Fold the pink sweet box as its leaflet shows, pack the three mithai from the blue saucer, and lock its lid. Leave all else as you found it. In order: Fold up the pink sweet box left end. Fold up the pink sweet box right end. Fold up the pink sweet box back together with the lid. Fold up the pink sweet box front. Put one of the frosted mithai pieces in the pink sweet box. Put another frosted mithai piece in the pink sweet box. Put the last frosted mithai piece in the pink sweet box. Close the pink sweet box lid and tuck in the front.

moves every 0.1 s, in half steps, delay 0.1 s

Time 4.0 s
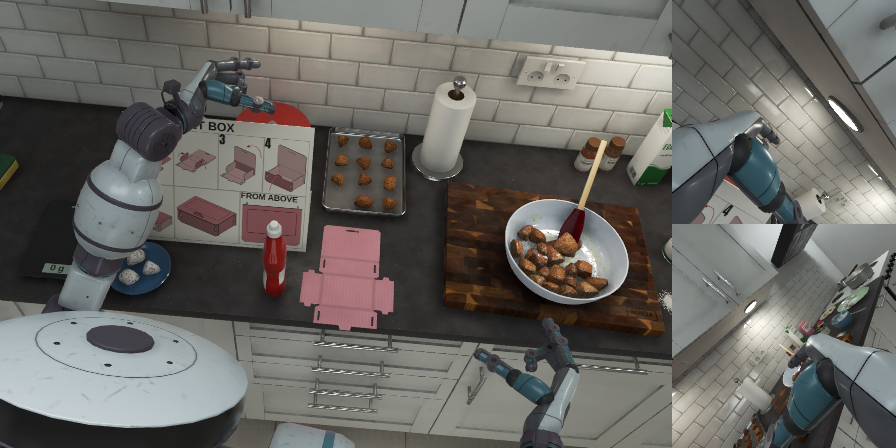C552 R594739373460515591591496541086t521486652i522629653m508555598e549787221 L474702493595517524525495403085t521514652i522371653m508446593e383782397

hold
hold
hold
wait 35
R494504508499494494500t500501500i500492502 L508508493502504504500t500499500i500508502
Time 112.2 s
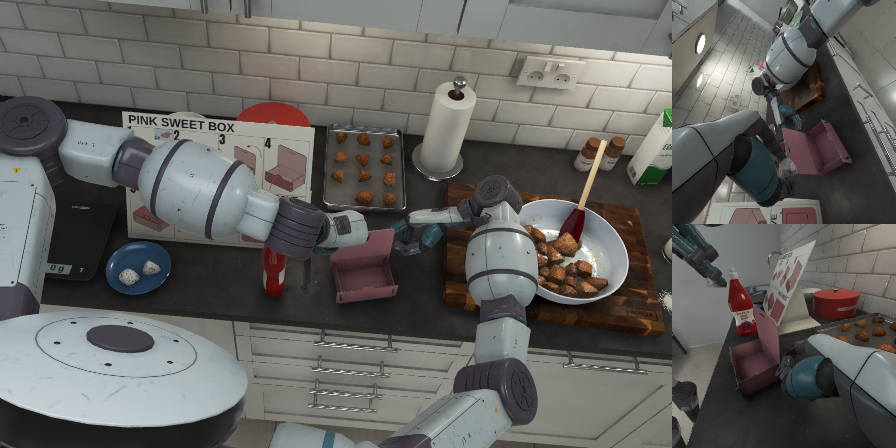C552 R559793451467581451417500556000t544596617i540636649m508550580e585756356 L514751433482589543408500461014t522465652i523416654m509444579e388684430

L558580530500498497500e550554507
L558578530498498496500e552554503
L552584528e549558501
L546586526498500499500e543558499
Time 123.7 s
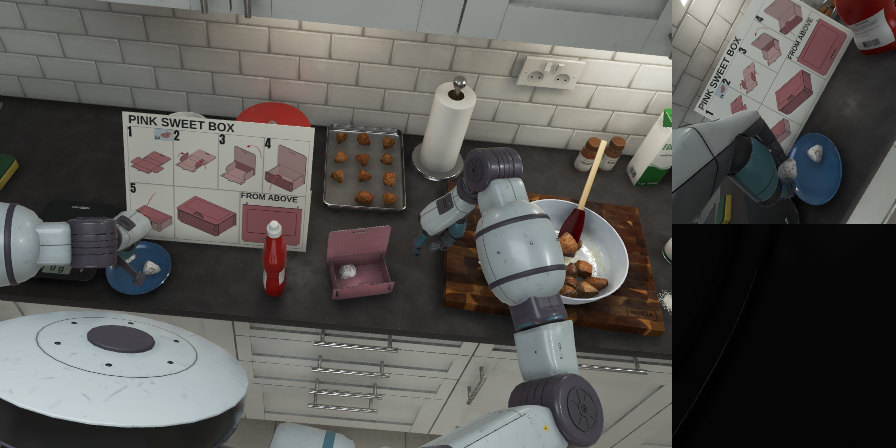C552 R578769451536592518407536499000t544596617i540636649m508550580e603740342 L403776441466593512463499407013t522466653i523419655m509446586e301702380

hold
L518486499500502500500
R500500500 L539470494500506500500
L560454489500510500500
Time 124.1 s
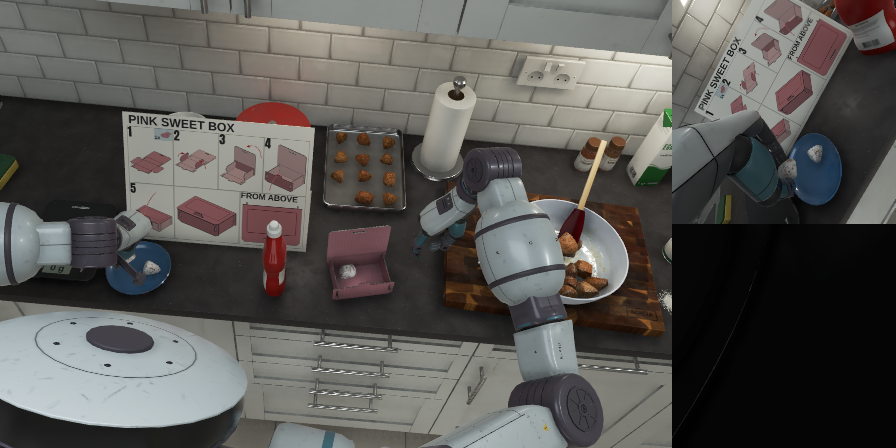C552 R578769451536592518407537499000t544596617i540636649m508550580e603740342 L404775441466593513462499407013t522466653i523419655m509446586e302702381

L574446487498512499500e538476550
L579440486498514499500e549470555
L579440486498514499500e552470555
L579442486498512499500e552470555
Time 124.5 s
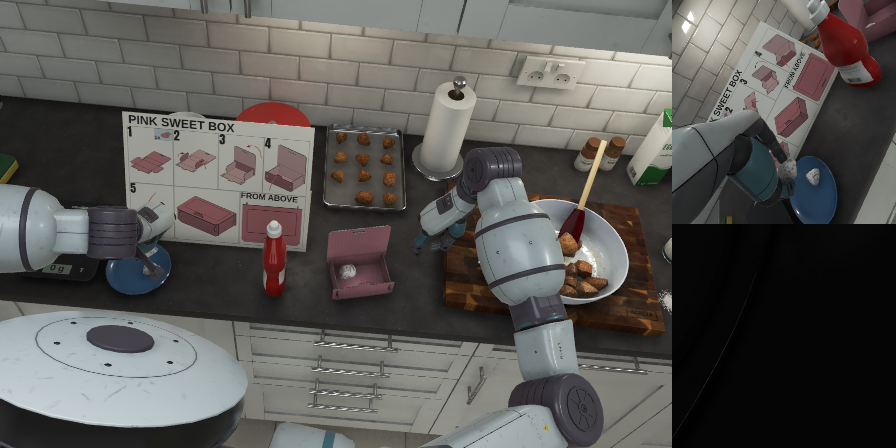C552 R578769451536591518407537499000t544596617i540636649m508550580e603740342 L419764439468594515454499411013t522466653i523419654m509446586e310697391

L579442486500512497500e558468552
L579442486501512498500e559466551
L579440486500514500500e563466549
L579440486498514499500e564466544
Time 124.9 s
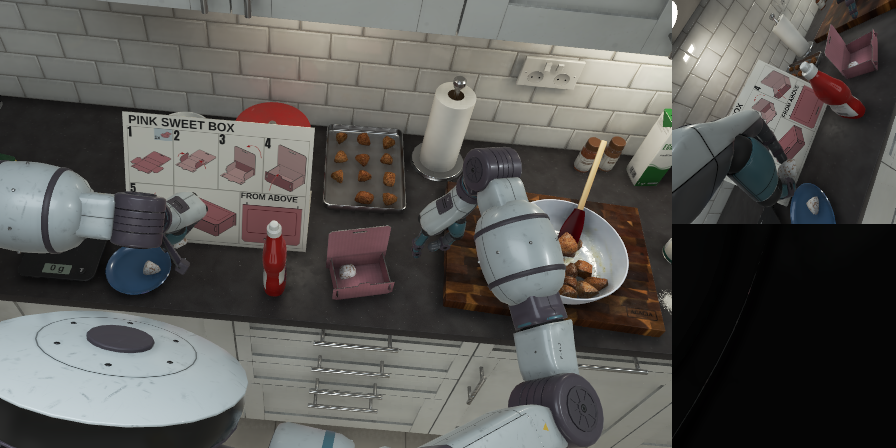C552 R578769451536591518407537499000t544596617i540636649m508550580e603740342 L437751436471594518446500416013t522466653i523419654m509446586e323691403

L579442486498512499500e561464542
L578442488498512499500e563464539
L581446487498514499500e566464536
L588460485500516497500e571470535
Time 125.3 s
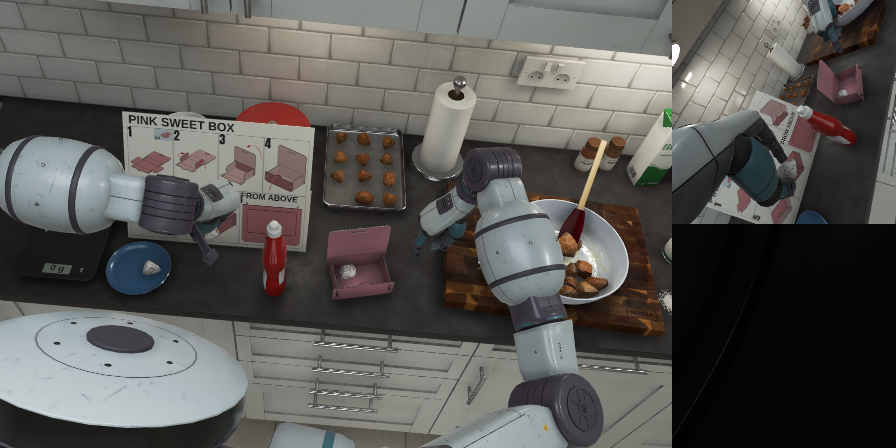C552 R578769451536591517407537499000t544596617i540636649m508550580e603740342 L454738433473594520438499422013t522466653i523419654m509446586e337683412

L593476484500516497500e580480536
L597490486500516497500e583490536
L598496488500516497500e587496534
L598500485500516497500e585496530
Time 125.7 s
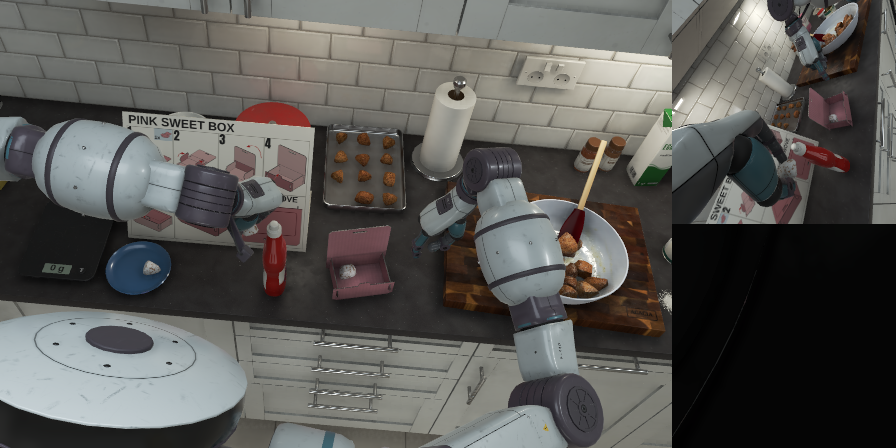C552 R578769451536591517407537499000t544596617i540636649m508550580e603740342 L475732430477595522429499429013t522466653i523419654m509446586e354678420

L597504486500516497500e583500526
L592514493500516497500t501496499i500504499m500500499e578510522
L587534499500514497500t501495499i500505499m500500497e573526521
L576556511500512497500e560540519
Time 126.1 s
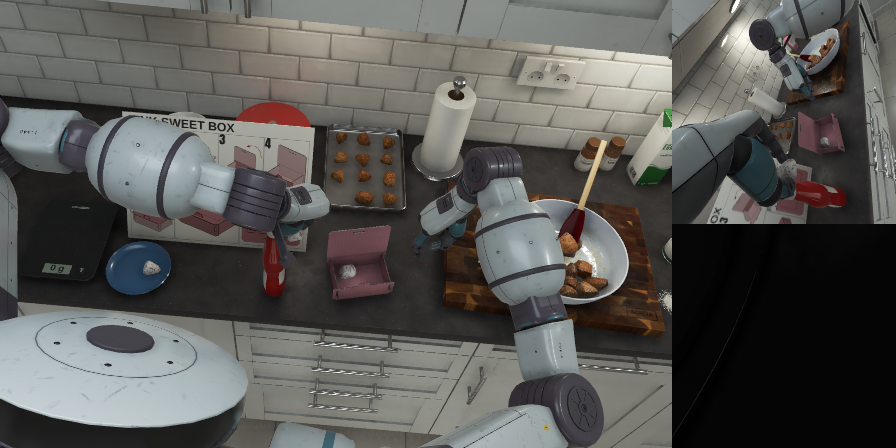C552 R578769451536591518407537499000t544596617i540636649m508550580e603739342 L496733428480595524421500438013t522465653i523419654m509446585e373677426

Re505492496 L566570518501510496500t501494499i501506499m500500497e549544514
L558580522500510497500m500499497e541552512
L555580523500510497500m500499497e540552509
L557580524501510496500e541552508
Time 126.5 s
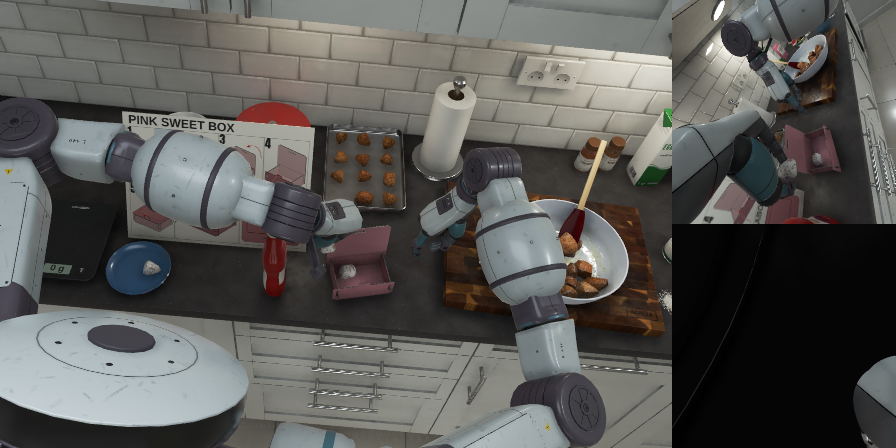C552 R578769451536591518407537499000t544596617i540636649m508550580e604739342 L511747431483595525417500445012t522465653i523420655m509445581e386686430

L558580522501508496500e542552506
L558580522500508497500e544554505
L557580524501510498500e542552501
L549586521501508498500e538556498
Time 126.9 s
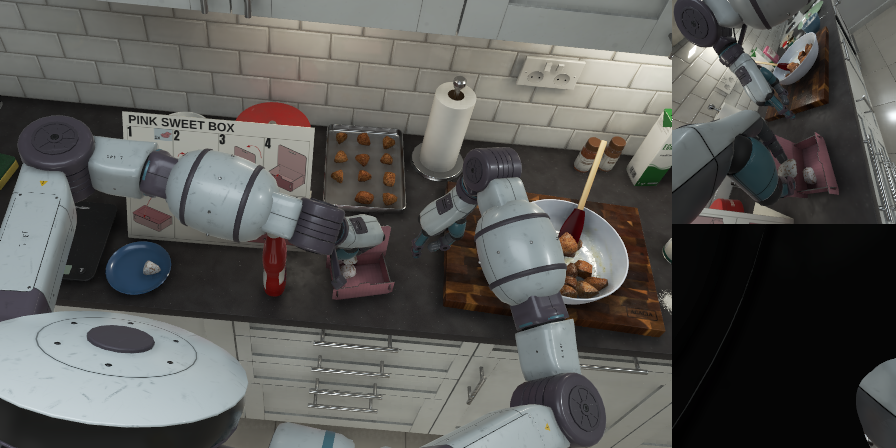C552 R578769451536591518407537499000t544596617i540636649m508550580e604739342 L524764436486596526413500450011t522464653i523420655m509445579e397697432

L541586518501506496500e531556498
L525584510e518554499
L508576506501502498500
L500562503
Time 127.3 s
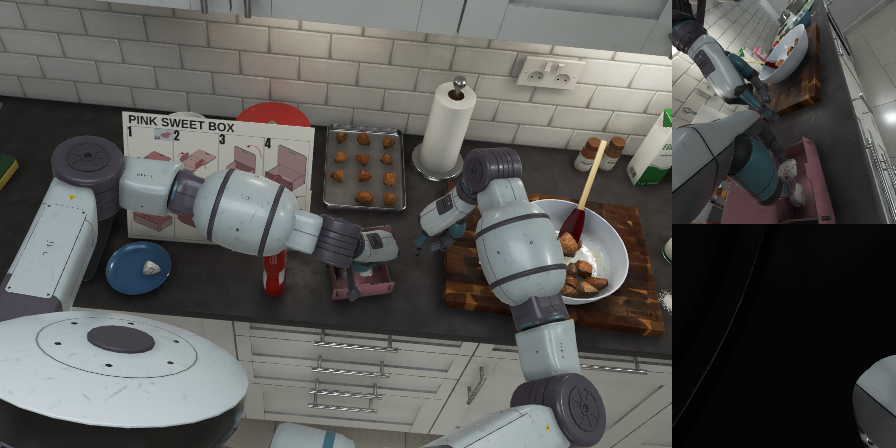C552 R578770451536592517407537499000t544596617i540636649m508550580e604739342 L534782439487596526411501454011t522464653i523420655m509445579e404708431

L497552500t500496499m500500499
L497540500t500498500i500503500m500500501
L497528500i500502500m500500503
L500514500m500501504
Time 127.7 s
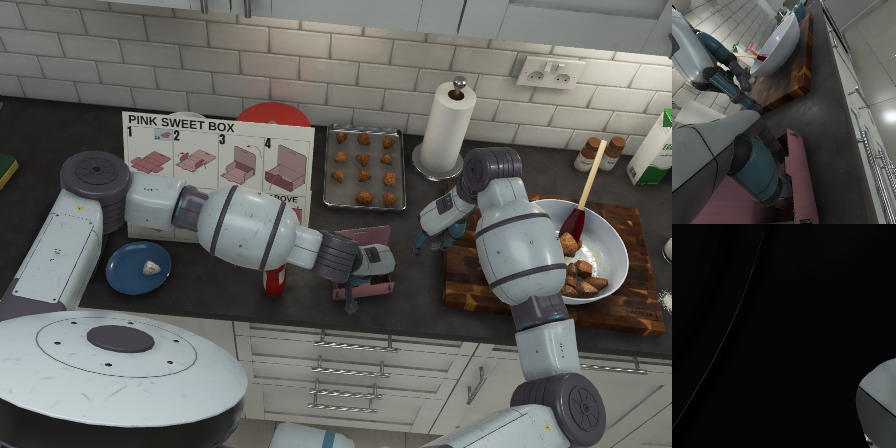C552 R578769451536591518407537499000t544596617i540636649m508550580e604739342 L534793440488596526411501455012t522464653i523420655m509445579e405716431

L500506500t500498499m500500502
L500504500t500499500i500501500m500500499
Lt500501500i500499500m500500498e500494500
R500500500 Lm500500498
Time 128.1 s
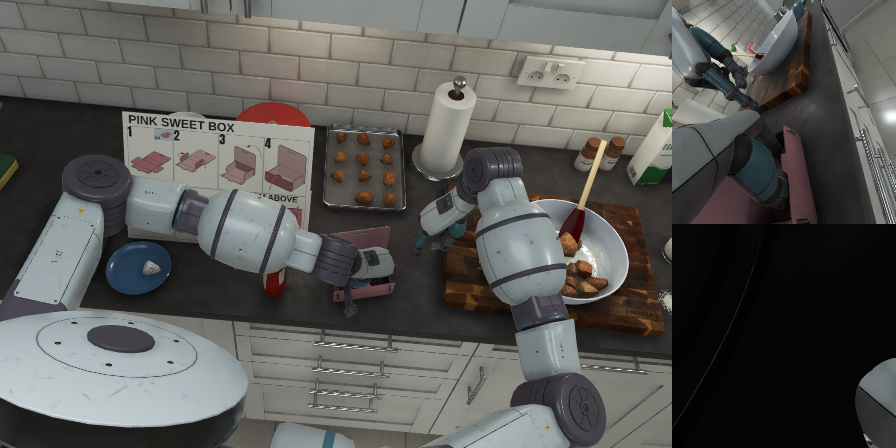C552 R578769451536592518407537499000t544596617i540636649m508550580e604739342 L534795440488596527411501455012t522465653i523419655m509445582e405717430

Lt500501500i500499500
Lt500501500i500499500
Lt501503500i500497500
Lt501504500i500495500
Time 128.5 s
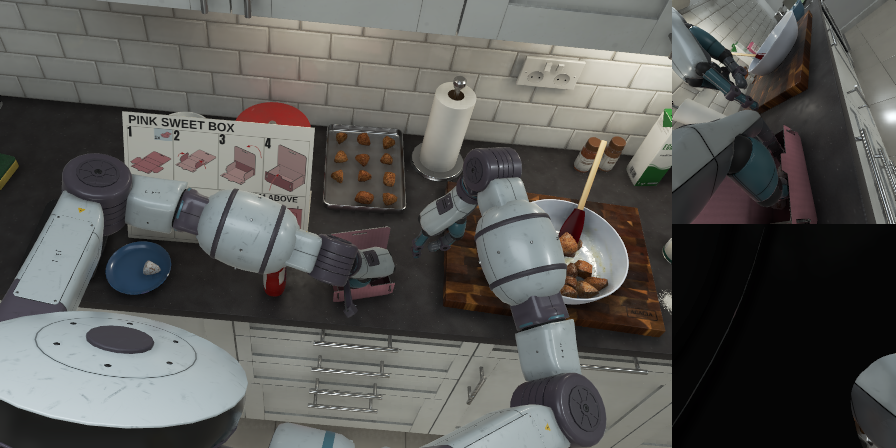C552 R578769451536592518407537499000t544596617i540636649m508550580e604739342 L534795440488596527411502455014t522467653i523418655m509445580e405716430

Lt501505500
Li499496500
hold
Lt501503500i499497500
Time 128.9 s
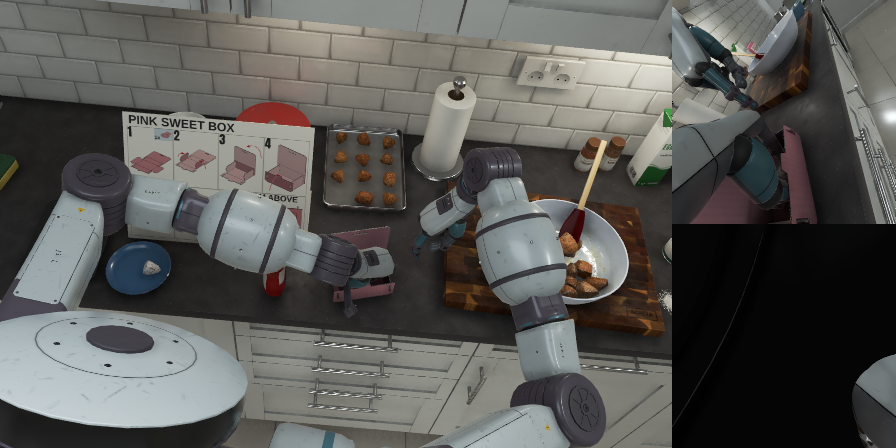C552 R578769451536592518407537499000t544596617i540636649m508550580e604739342 L534795440488596527411501455019t522470653i523415655m509445580e405716430

L500500500
L500490500
L500476500t500501500i500499500m499501513
L500460500t499496500i500505499m499501511
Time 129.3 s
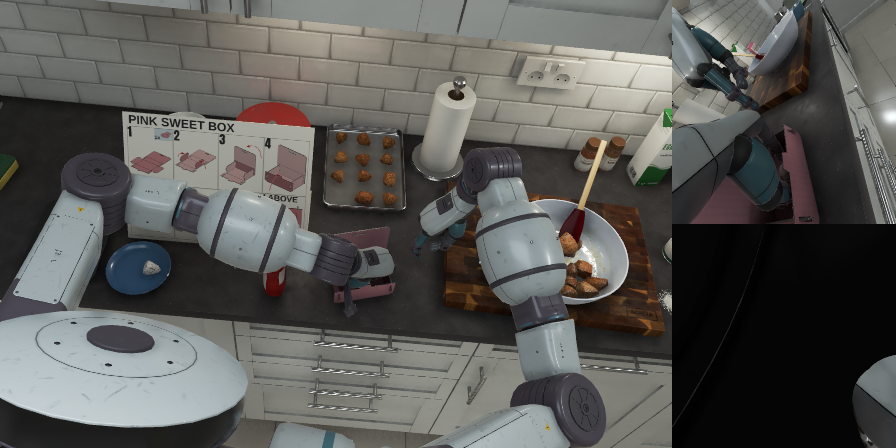C552 R578769451536592518407537499000t544596617i540636649m508550580e604739342 L534794440488596527411501455023t522472653i522413655m509445581e405716430

L500454500t499492499i501508499m500500503
L500470500t499499500i500501500m500499503
Lt500499500i500500501m500500503
Lt500503501i500496501m500500503
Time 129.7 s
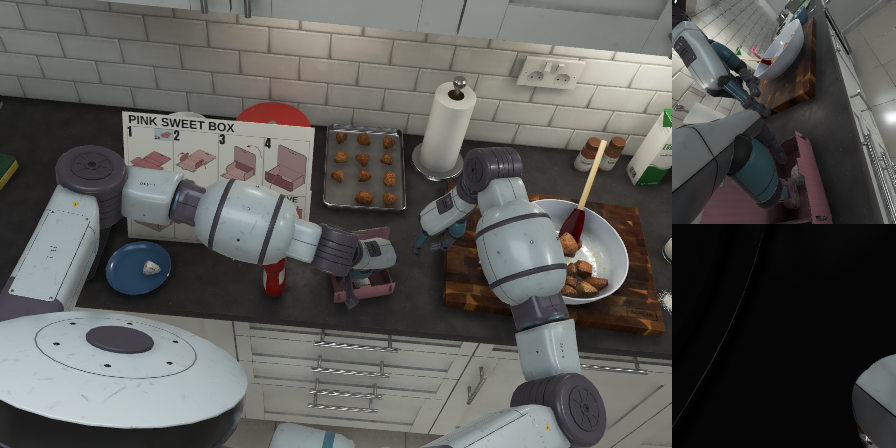C552 R578769451536591518407537499000t544596617i540636649m508550580e604739342 L533787439488596527411501455016t521468652i523417654m509446591e404712431

Li500498500m500500501
hold
hold
L496456499t500503500i499497500e493468502
L488416496t500505500i499495500e486442505
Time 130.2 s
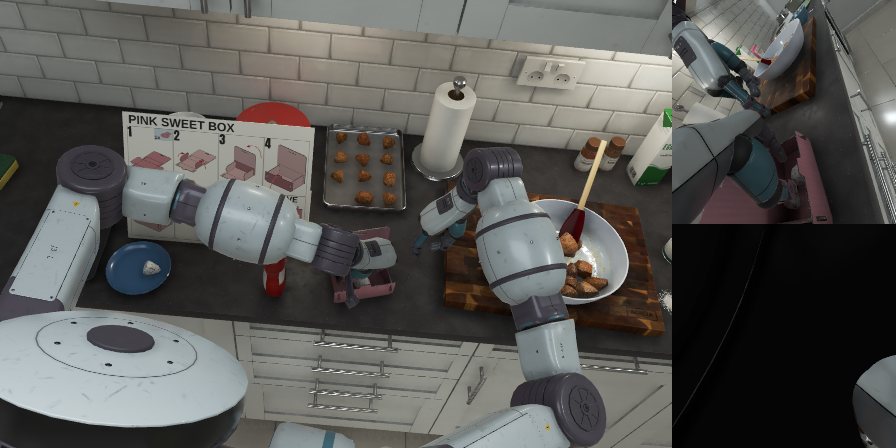C552 R578769451536592518407537499000t544596617i540636649m508550580e604739342 L534787440488596527411501455019t521470653i523414655m509446593e404712431

L473400493500496500500e472434504
L455412487500494503500e462446502
L448412489502494501500e456446500
L445414487502494501500e455444497
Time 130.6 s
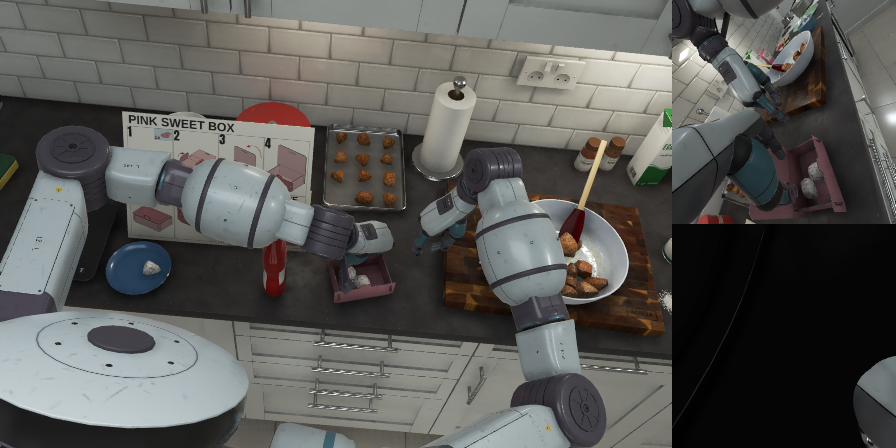C552 R578769451536592518407537499000t544596617i540636649m508550580e604739342 L528768438487595527412502453026t521474653i522410655m509446593e399700432

L443420486500492503500e456446495
L444414489500492503500e456444493
L443416486500492503500e455446490
L443416486500494503500e455446487
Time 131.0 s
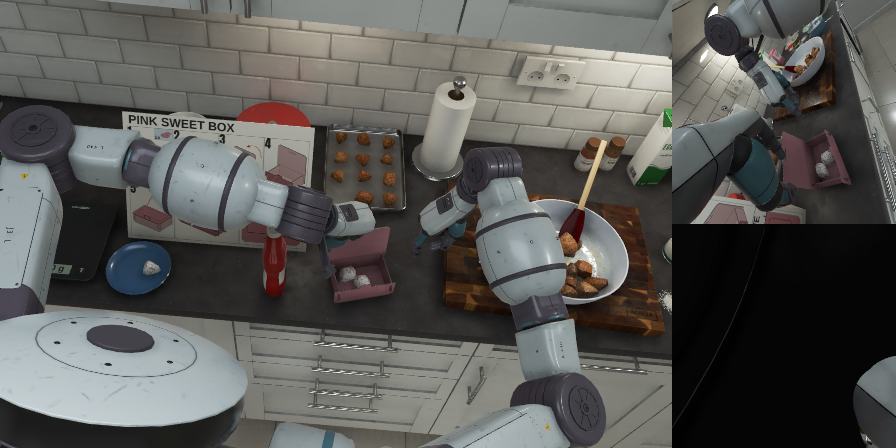C552 R578769451536592518407537499000t544596617i540636649m508550580e604739342 L516750435486595528414502448026t521475653i522409655m509446593e388688431

L442416488500494503500
L437424488499492504500
L424442496501490506500
L412462505502488504500e428472477
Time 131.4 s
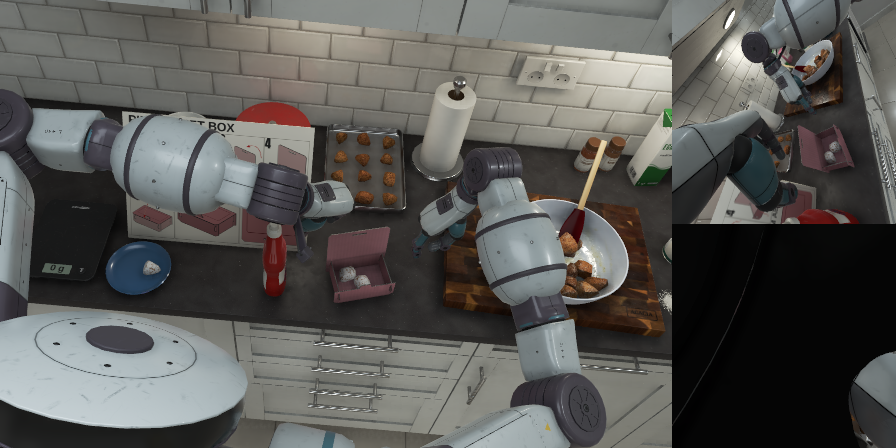C552 R578769451536592518407537499000t544596617i540636649m508550580e604739342 L503732432483595528417502444026t521475653i522409655m509446593e377678427

L403482511502486504500e419484475
L401494514502486504500e416496473
L399502516502486504500e415504470
L399502516502486504500e414502465
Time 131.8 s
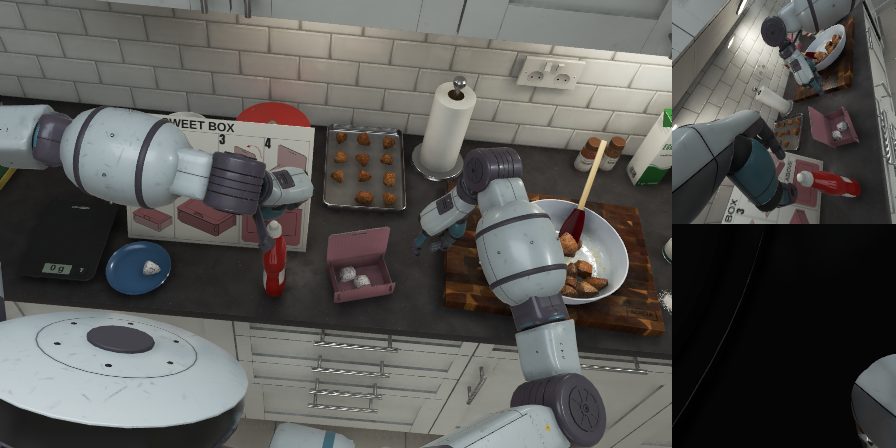C552 R578770451536592517407537499000t544596617i540636649m508550580e604739342 L483727434479594528422501437026t521475653i522409655m509446593e360675422

R501502498500500500500 L403518514502486504500e420518467
L409530516502488504500e422522465
R500502500 L418550514500488503500e432530468
L425564515500488503500e440540471
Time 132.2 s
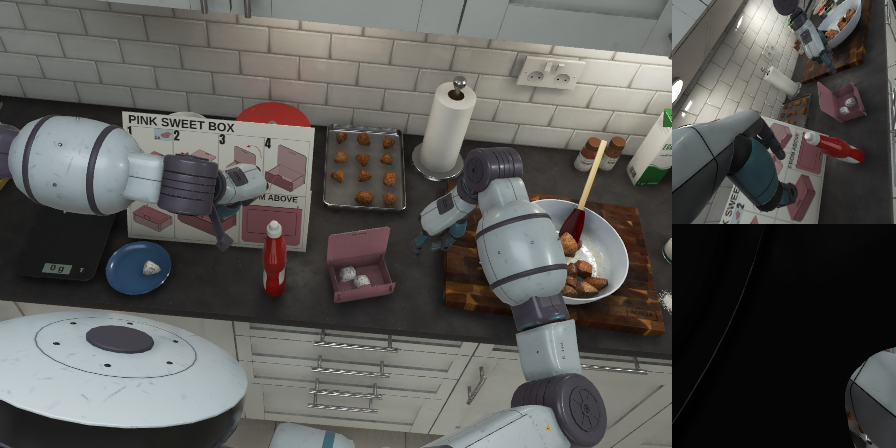C552 R578769451536591518407537499000t544596617i540636649m508550580e604739341 L464729436475593527428502430026t521475653i522409655m509446593e341678414

L429572513502490504500e444546472
R497498500 L431570514503490502500e445540467
R478502493497502500500 L430572511502490501500e443540463
R454504489496504499500 L430572511500492503500e447540461
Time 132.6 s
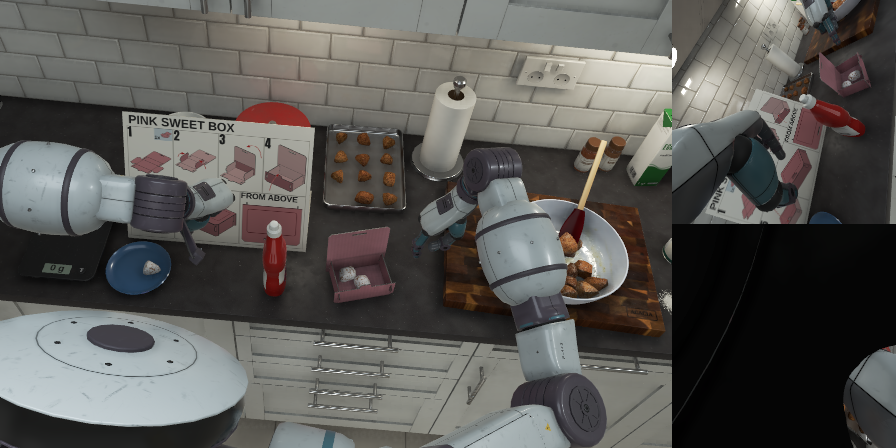C552 R578769451536591518407537499000t544596617i540636649m508550580e604739342 L446745440471592526435501424026t521475653i522409655m509446593e328687407

R429506483494506498500 L430570511503492502500e448538459
R410508477493508500500 L429572513503490502500e449536458
R402512475490508500500 L429574513502490501500e453536456
R407504479492508501500 L433566513502492501500
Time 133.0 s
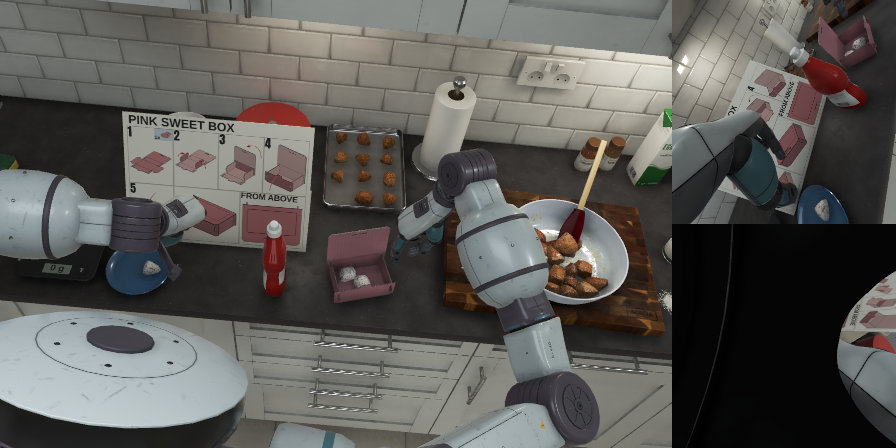C552 R564771446538592512407538501000t544596617i540636649m508550580e602742343 L430761442468591525440501420026t521475653i522409655m509446593e317696398

R420508481492508501500 L440560511502492501500
R436508483492506501500 L452548507502494501500
R454504489494504501500 L466534505502496501500
R469504492 L479524505502496501500
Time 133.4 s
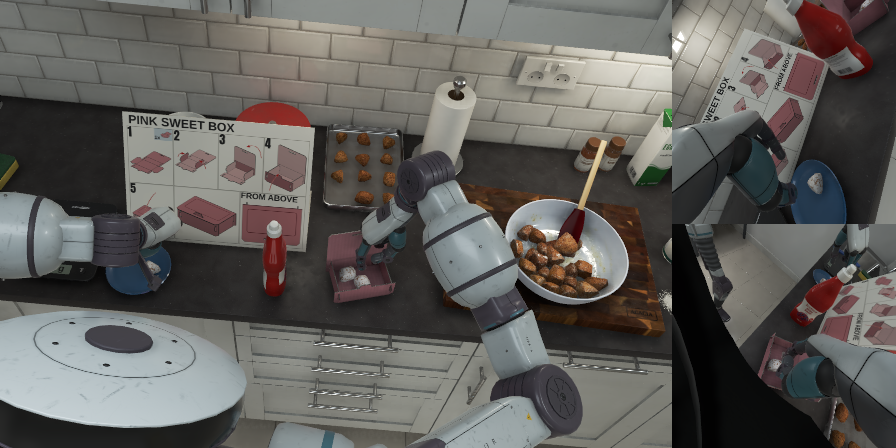C552 R546772442538592505408538504000t544596617i540636649m508550580e597745348 L417773444466591524445501417026t521475653i522409655m509446593e309702389

R486502495499502502500 L489512502
R497502498 L497504500
R500500500
hold
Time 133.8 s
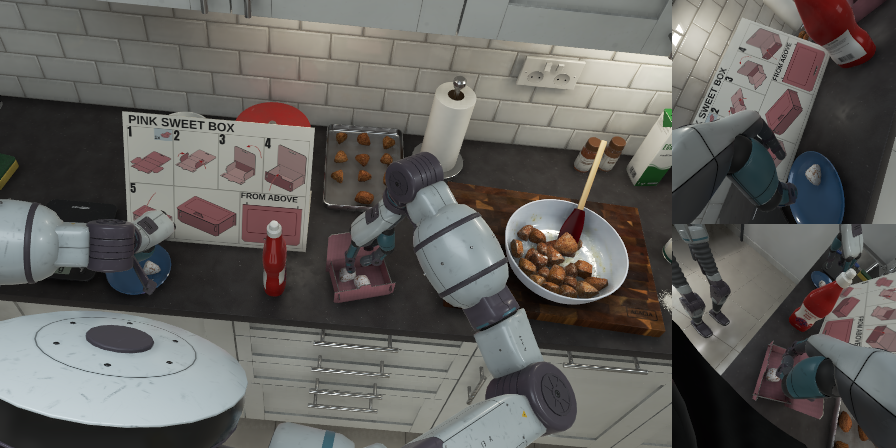C552 R542772440538592503408538505000t544596617i540636649m508550580e596746349 L414777445465591524446502416026t521475653i522409655m509446593e307703387

R500506500 L500502500
R498538496500494500500 L499516502
R496570492497490500500 L500536503501502498500e503510502
R498572496500492500500 L500556503503502500500e504518505
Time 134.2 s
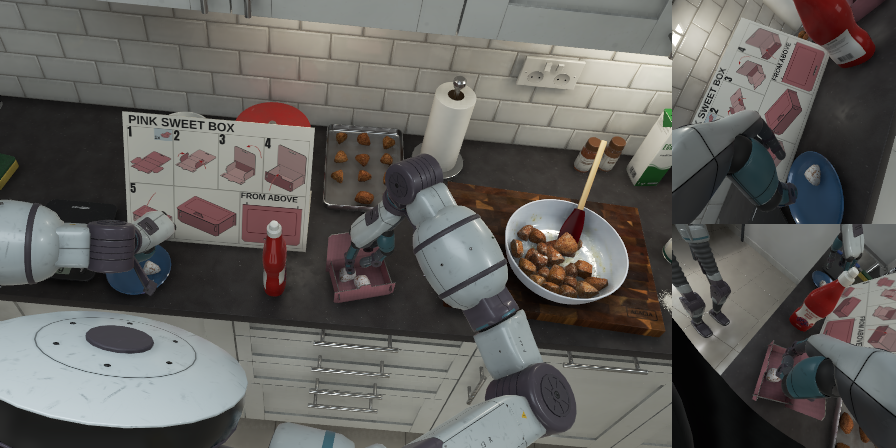C552 R542775440538593504407538503000t544596617i540636649m508550580e596747348 L414778445465591524446502416026t521475653i522409655m509446593e307704388

R502554501 L499564504503502500500e506524505
R506532505 L499558502e505522504
R514516505503500500500 L498542499
R522508504502500501500 L498530496
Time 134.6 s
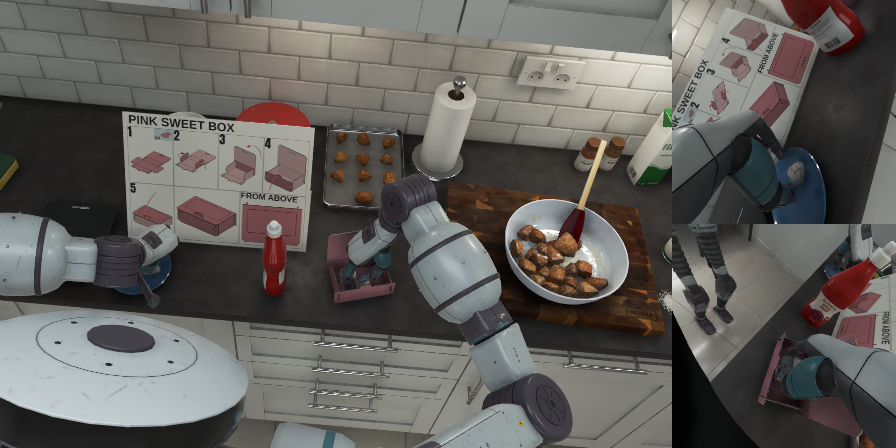C552 R542788440538593505407538500000t544596617i540636649m508550580e596751345 L414790446465590526445503416026t521475653i522409655m509446593e309708389

R530502502499500502500 L496524495499498502500
R534500505497500500500 L498512496
R534502505496500499500
R528502503496500499500
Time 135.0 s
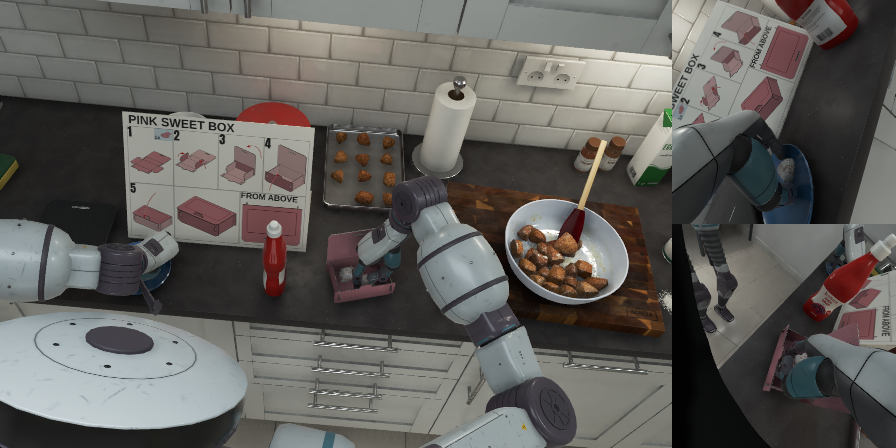C552 R548789441537593505407537500000t544596617i540636649m508550580e597751344 L413795445465590525446502416025t520474653i522409655m509446593e309710390

R520498503496500499500 Lt503502500
R512500501
Lt503502501
hold
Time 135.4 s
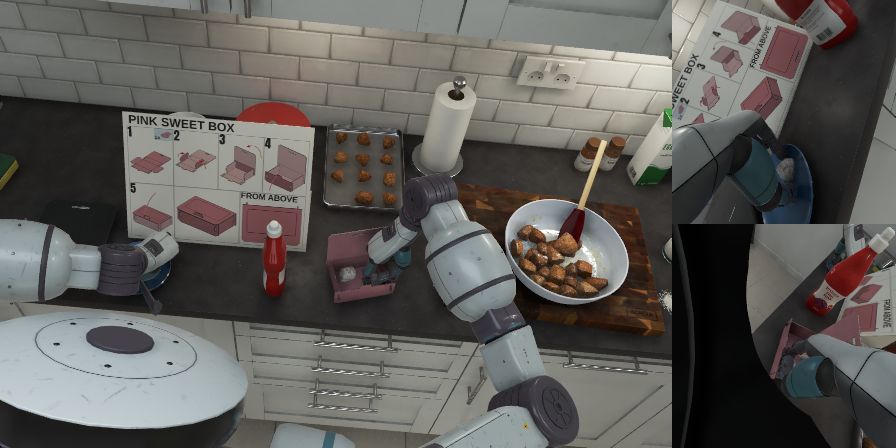C552 R553789441537593502407537499000t544596617i540636649m508550580e597750344 L413795445465590525446502416026t520474653i522409655m509446593e309710390

Lt504502501
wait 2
R499498502
Lt505503501
hold
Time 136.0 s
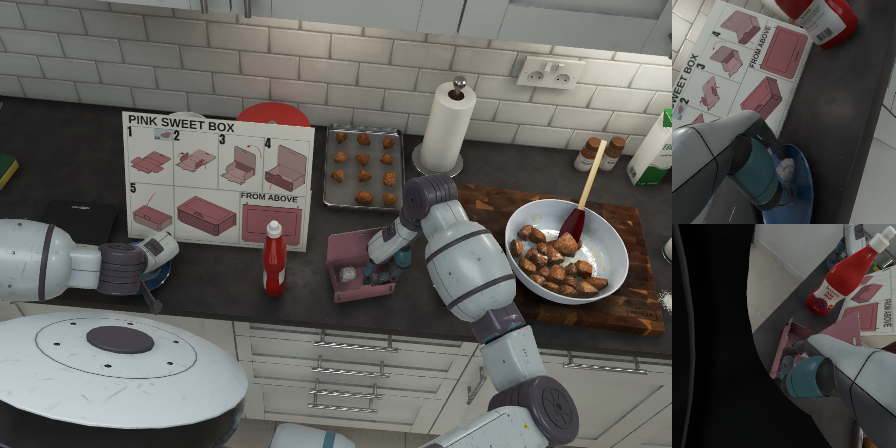C552 R553789441537593502407537499000t544596617i540636649m508550580e597750344 L413795445464590525446502416025t520474653i522409655m509446593e309710390

R499500502
Lt505504500
hold
R496500502503500500500 L498504499
R488498506507500500500 L500498497t506504501
R485498511514500501500 L501494496t502499501i500502500
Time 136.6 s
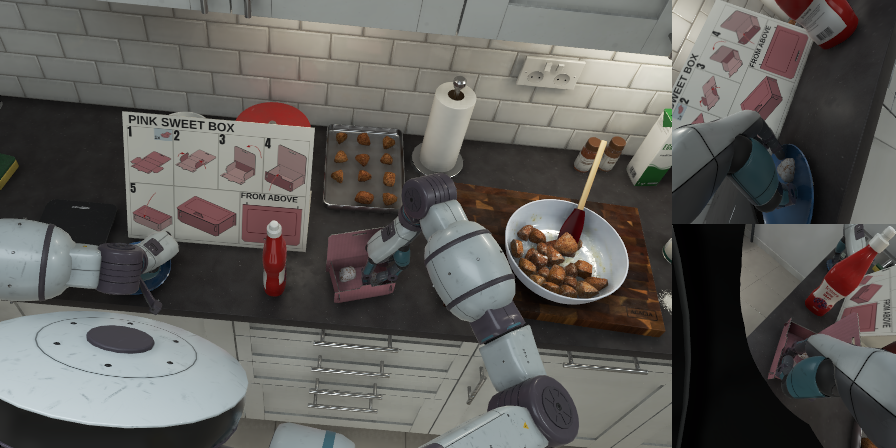C552 R552789442538593503407538500000t544596617i540636649m508550580e597750344 L413795445464590525446502416027t521475653i522409655m509446593e309710390

R487498518520500500500 Lt499497500i500503500
R493498520524500500500 Lt498492499i501506499m500500496
R496496522524500500500 Lt499492499i501507499
R495498516519500501500 L500500500497500500500t499500500i500500501m500500502
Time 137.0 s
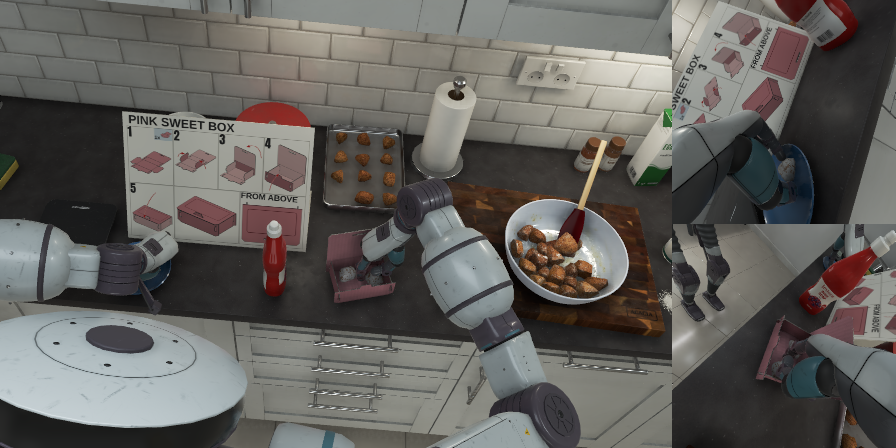C552 R550788446537591517407537506000t544596617i540636649m508550580e598751341 L413794444465590525446502416020t522471653i523414654m509446590e309710389

R490502507 L500502500t500499500i500501501
R484502501503498500500 Lt499498500i500503500
R480500497 Lt500496500i501506500
R481500496 L500494500t500496500i501505500
